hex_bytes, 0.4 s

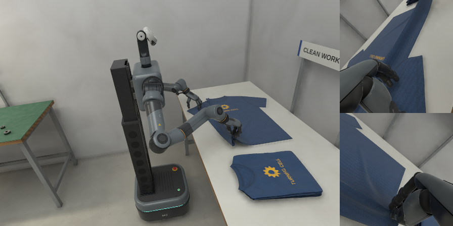R 301 760 982, 8 100 2, 99 -8 13, 0, tips 15 38 123, 24 50 125, 6 51 124, -13 48 121. L 109 822 1452, 1 100 -1, -92 2 39, 68, tips 16 -4 124, 27 -90 125, 6 -88 125, -16 -90 121. Base. Camera 1655, -5 51 86, 99 11 0

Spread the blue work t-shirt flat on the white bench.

800800800800800800FFF8008008008008008008008008008008008007CA7AB71E80A7DD7D1405800800800800800800800800800800800800800800800
